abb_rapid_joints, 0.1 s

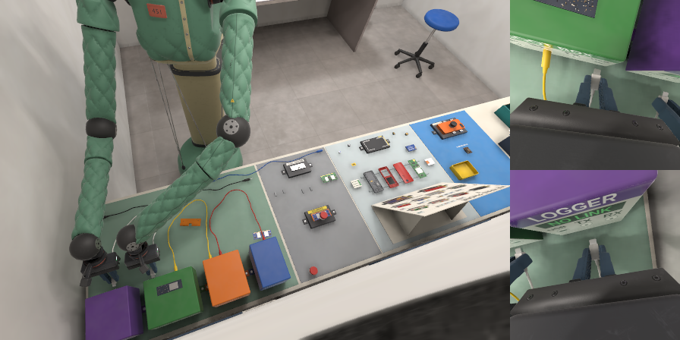R joints 35 12 -17 64 22 -72 -6, 991 -246 877, 38 11 -92, 27 -96 0, 16. L joints 67 2 -96 51 -129 63 -101, 966 -104 879, 37 11 -92, 28 -96 0, 16. Torso joints 930. Base. Camera 1122 243 1949, -49 6 -87, 4 100 5
T_ROB_R: MoveAbsJ [35.0,11.7,-17.1,64.1,21.7,-71.6,-6.1], vmax, fine, tool0;
T_ROB_R: g_MoveTo 15.8;
T_ROB_L: MoveAbsJ [66.5,2.1,-96.3,51.1,-129.1,63.2,-101.2], vmax, fine, tool0;
T_ROB_L: g_MoveTo 15.8;
Set_torso [930.4];
Set_base [0.0,0.0,0.0];

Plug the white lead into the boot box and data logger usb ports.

T_ROB_R: g_MoveTo 0.2;
T_ROB_L: MoveAbsJ [66.4,1.4,-95.2,48.6,-126.5,63.1,-104.3], vmax, fine, tool0;
T_ROB_L: g_MoveTo 0.2;
Set_base [0.0,-0.1,0.0];
